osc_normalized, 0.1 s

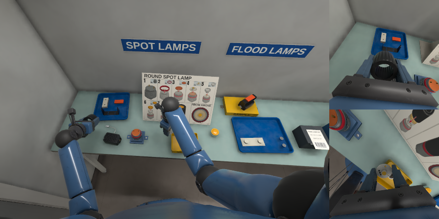R 498 -86 110, 0 -1 -100, 72 -70 0, 43. L 583 315 156, 76 -9 -64, -12 -99 0, 58. Base. Camera 102 -9 887, 56 -7 -82, -13 -99 0

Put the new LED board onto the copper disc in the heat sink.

[0.029, 0.164, 0.001, 0.004, 0.002, 0.118, 0.13, 0.000, 0.000, 0.000, 0.000, 0.000, 0.000, -0.02, 0.000, 0.000, 0.000]
